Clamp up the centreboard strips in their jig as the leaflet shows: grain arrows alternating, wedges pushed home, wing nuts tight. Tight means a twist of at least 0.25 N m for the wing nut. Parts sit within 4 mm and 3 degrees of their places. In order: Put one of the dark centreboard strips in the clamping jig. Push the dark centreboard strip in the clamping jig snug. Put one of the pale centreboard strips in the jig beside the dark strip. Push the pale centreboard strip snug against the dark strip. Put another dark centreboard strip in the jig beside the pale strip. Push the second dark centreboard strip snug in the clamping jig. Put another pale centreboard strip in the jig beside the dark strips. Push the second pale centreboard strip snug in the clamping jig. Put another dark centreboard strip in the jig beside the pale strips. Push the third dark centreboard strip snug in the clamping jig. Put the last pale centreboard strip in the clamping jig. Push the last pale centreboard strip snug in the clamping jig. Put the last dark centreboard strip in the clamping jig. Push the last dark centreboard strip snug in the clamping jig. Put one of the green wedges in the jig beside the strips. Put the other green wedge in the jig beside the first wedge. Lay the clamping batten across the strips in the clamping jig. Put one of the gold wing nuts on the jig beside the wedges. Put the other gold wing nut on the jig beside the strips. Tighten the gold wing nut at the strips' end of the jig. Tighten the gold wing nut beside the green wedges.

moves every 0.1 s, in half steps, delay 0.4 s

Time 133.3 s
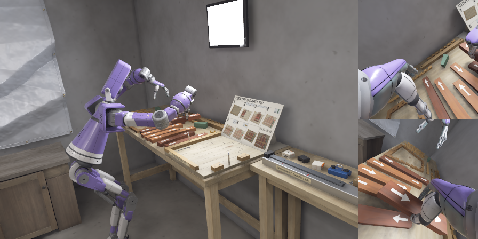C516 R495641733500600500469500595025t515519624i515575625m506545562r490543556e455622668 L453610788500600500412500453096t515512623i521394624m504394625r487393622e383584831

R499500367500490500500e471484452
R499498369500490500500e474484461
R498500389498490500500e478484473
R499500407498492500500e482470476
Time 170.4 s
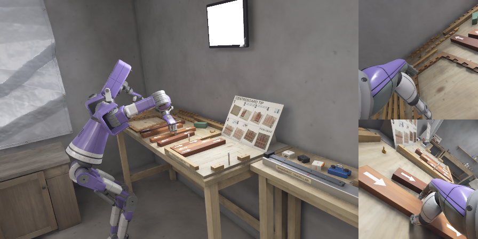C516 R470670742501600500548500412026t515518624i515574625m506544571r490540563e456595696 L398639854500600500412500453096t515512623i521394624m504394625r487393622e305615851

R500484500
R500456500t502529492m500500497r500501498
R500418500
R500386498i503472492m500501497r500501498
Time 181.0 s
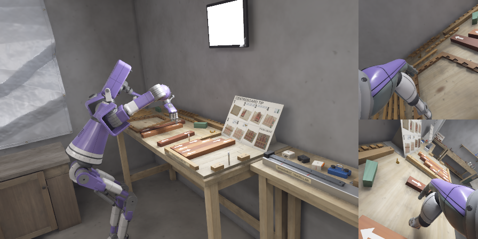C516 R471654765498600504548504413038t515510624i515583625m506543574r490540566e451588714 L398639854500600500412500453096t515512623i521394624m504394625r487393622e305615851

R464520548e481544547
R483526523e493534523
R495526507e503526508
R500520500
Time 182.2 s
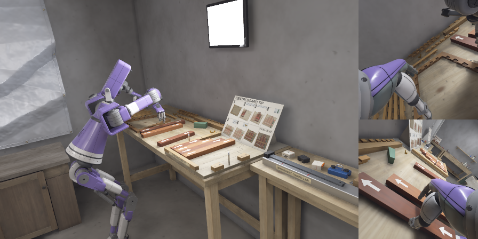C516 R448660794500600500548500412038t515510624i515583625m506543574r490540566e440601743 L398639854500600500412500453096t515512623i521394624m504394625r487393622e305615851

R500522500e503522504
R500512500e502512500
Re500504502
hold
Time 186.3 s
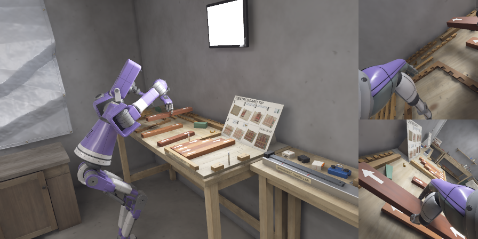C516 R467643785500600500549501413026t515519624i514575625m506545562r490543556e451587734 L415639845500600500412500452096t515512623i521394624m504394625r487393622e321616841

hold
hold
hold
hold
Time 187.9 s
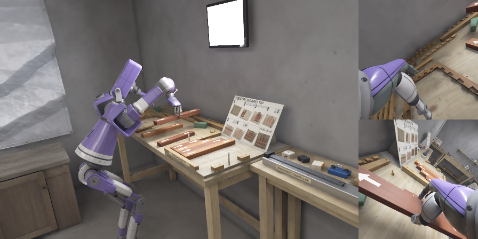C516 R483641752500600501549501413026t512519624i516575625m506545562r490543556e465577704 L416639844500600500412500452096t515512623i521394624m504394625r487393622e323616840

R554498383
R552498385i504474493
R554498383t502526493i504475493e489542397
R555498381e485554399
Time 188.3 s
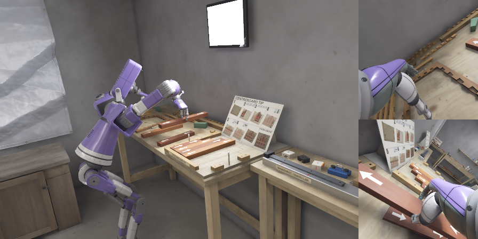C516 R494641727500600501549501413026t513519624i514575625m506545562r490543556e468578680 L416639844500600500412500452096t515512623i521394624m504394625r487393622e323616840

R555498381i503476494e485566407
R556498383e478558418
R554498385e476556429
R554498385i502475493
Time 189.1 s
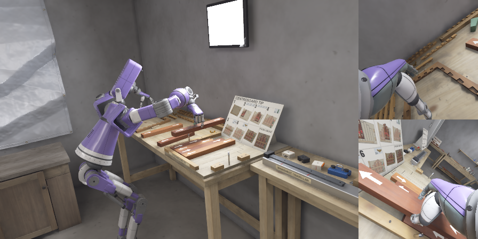C516 R516641679499600501549501413026t515519624i516575625m506545562r490543556e463597641 L416639844500600500412500452096t515512623i521394624m504394625r487393622e323616840

R552500387e487522482
R552502396e495514491
R539512420
R527528448
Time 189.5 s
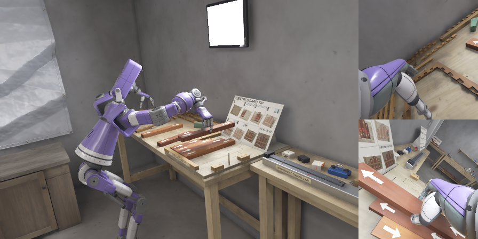C516 R527641655499600501549501413026t515519624i514575625m506545562r490543556e458605631 L416639844500600500412500452096t515512623i521394624m504394625r487393622e323616840

R515546476t503525494i504476494
R509560491
R504556499
R502540502
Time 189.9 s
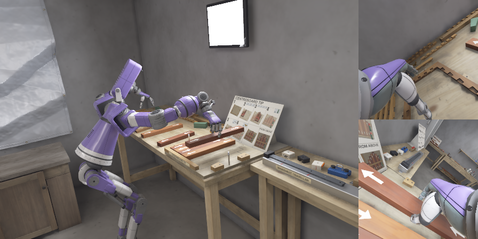C516 R536644636499600501548501413026t515519624i514575625m506545562r490543556e456609629 L416639844500600500412500452096t515512623i521394624m504394625r487393622e323616840

R500520502t502527493i502475493
R498506500
hold
hold
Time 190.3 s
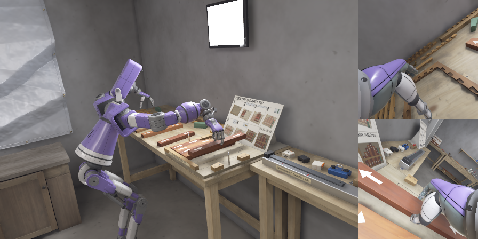C516 R538655634499600500549501413026t515519624i516575625m506545562r490543556e455612628 L416639844500600500412500452096t515512623i521394624m504394625r487393622e323616840

R500510502500504500500
R500524502498506502500
R500534502
R500534500
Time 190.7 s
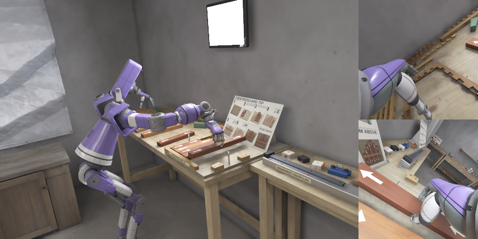C516 R537657634500600500549500413026t515519624i515575625m506545562r490543556e455613627 L416639844500600500412500452096t515512623i521394624m504394625r487393622e323615840

R500528500
R498518500
R496510499
R491504495
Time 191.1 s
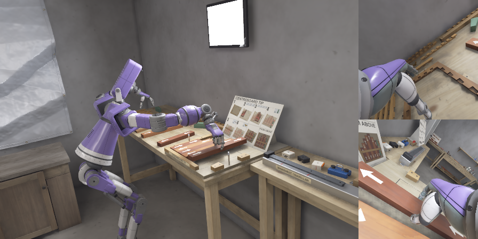C516 R537662634499600500546500411026t515519624i515575625m506545562r490543556e456614628 L416639844500600500412500452096t515512623i521394624m504394625r487393622e323616840

hold
hold
hold
R498500500t501514498i501487498
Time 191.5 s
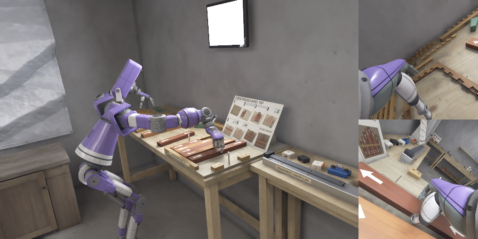C516 R537666634499600499546500411026t515519624i515575625m506545562r490543556e456615628 L416639844500600500412500452096t515512623i521394624m504394625r487393622e323616840

Rt501500500i500499500
Rt500499500i500501500
Rt500499500i500501500
R500502498t500498500i500502500
Rt500498500i500502500
Rt500493500i500506500m500499504r500499504
Rt500495500i500503500m500498507r500499505
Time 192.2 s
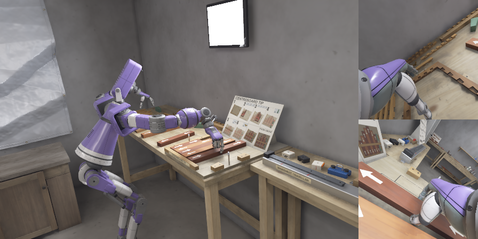C516 R536666633499600500546500411029t516517624i516577626m506545562r490543556e455615627 L416639844500600500412500452096t515512623i521394624m504394625r487393622e323615840

Rt500497500m500499508r500499505
Rm500499507r500499505
R500496500505500503500m500500505r500499505
R502492498518500510500t499500500r500499504
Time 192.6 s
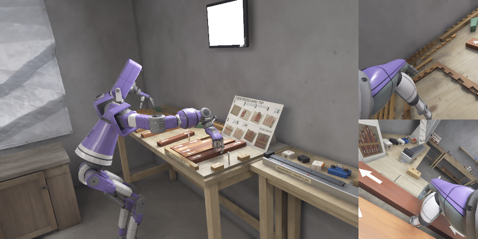C516 R536666633499600500546500411035t515513625i515581626m506544564r490542558e455615627 L416639844500600500412500452096t515512623i521394624m504394625r487393622e323616840

R503488495526500514500
R505486493529500516500
R498490502522500513500m500500501r500500501
R490494516513500506500
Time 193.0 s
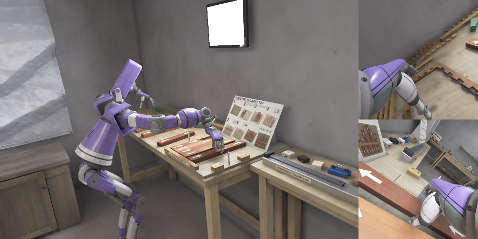C516 R536666633497600502546503411035t515512625i516581626m506543573r490541564e455615627 L416639844500600500412500452096t515512623i521394624m504394625r487393622e323616840

R487498522
R487498522i499499500
R490500518i499498500
R490500516
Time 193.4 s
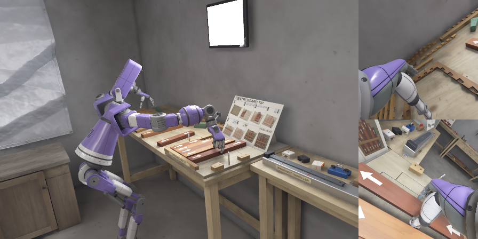C516 R536663634487597519545523414035t515512624i516582626m506543574r490540566e457614629 L416639844500600500412500452096t515512623i521394624m504394625r487393622e323615840

R494500511i500497500
R495500507
Ri500497500
Ri500496500
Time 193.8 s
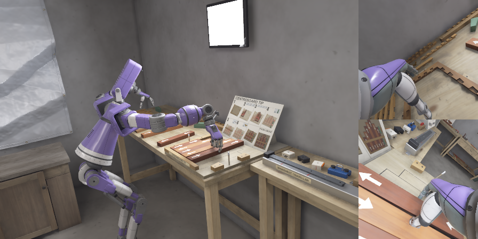C516 R534663638487597520545524414036t515512624i515583626m506543574r490541566e456614628 L416639844500600500412500452096t515512623i521394624m504394625r487393622e323616840

hold
R500488502t501498500i501498500e500490502 Le500500502
R500466502500498500500
R494450517500488500500
R484458541498474498500
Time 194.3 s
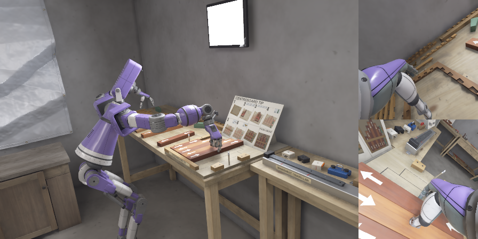C516 R533663639487597520545524414036t514512624i515583626m506543574r490541566e455614627 L416639844500600500412500452096t515512623i521394624m504394625r487393622e323615840

R472474575497452496500i500501500
R463488606497432496500
R454496628497418496500i500502500
R449500637497412494500
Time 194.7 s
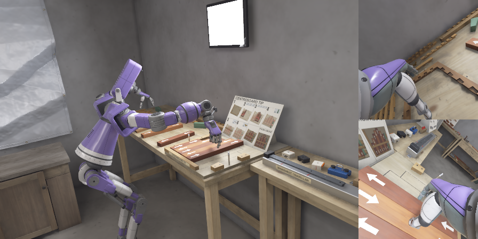C516 R532656641486597519550524417037t515510624i515581626m506543574r490541566e455612628 L416639844500600500412500452096t515512623i521394624m504394625r487393622e323616840

R445500635499412494500
R439500634501414494500e500496502
R431500625503416495500e503494506
R419500625506416497500e505494505
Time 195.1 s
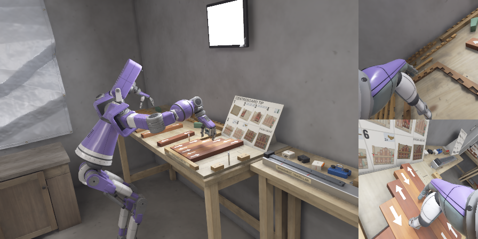C516 R524654663483598509584519449038t515510624i515583626m506543574r490541566e452613625 L416639844500600500412500452096t515512623i521394624m504394625r487393622e323616840

R416502617506420499500e507494507
R414500618508420499500e514490512
R414502616508420499500e521486521
R412500618508420497500e531486532
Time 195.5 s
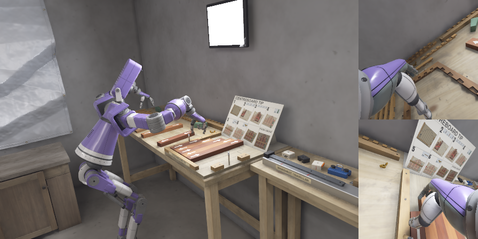C516 R511654689485599498599515507038t515510624i515583626m506543574r490541566e452613625 L416639844500600500412500452096t515512623i521394624m504394625r487393622e323615840

R412500618508418497500e539482545
R414500616508420499500e545480556
R416500615508420499500e548476566
R412502618510420499500e550476582
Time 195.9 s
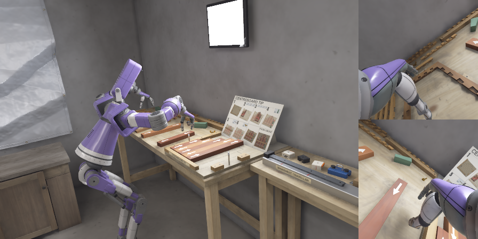C516 R493654713489599495580512559038t515510624i515583626m506543574r490541566e455611628 L416639844500600500412500452096t515512623i521394624m504394625r487393622e323615840

R412502620510420499500
R412500620508420499500
R414500618508420497500
R416500615508420497500e539502630
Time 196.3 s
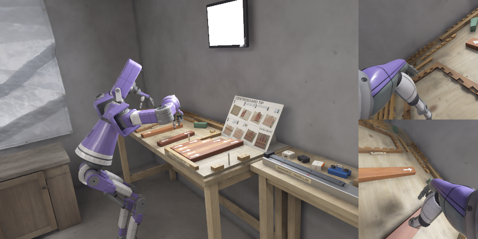C516 R476654736495600494536507593038t515510624i515583626m506543574r490541566e464607639 L416639844500600500412500452096t515512623i521394624m504394625r487393622e323615840

R426506602508430499500e528510621
R448514572506452499500e515516591
R470524541504472499500e508518553
R488528516
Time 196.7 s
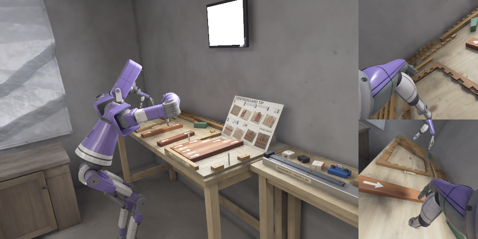C516 R459654760499600497480503598038t515510624i515583626m506543574r490541566e475604661 L416639844500600500412500452096t515512623i521394624m504394625r487393622e323616840

R499526504
hold
hold
hold
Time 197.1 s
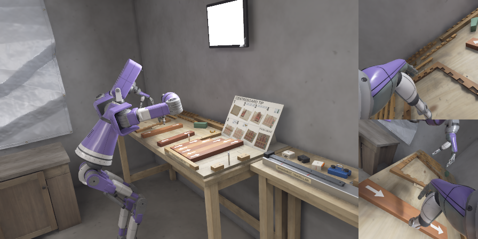C516 R449657773501600500451501587038t515510624i515583626m506543574r490541566e478606680 L416639844500600500412500452096t515512623i521394624m504394625r487393622e323615840

R498518498500500502500
R495534497500498502500
R495544495
R497540496
R500534498
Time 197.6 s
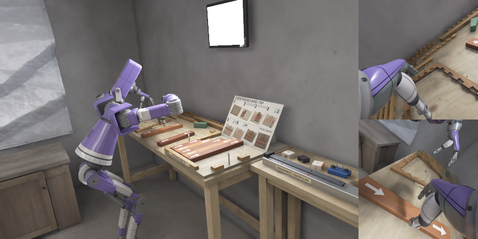C516 R449660773501600500451500587038t515510624i515583626m506543574r490541566e479608681 L416639844500600500412500452096t515512623i521394624m504394625r487393622e323615840

R500524500
hold
R500504500
hold
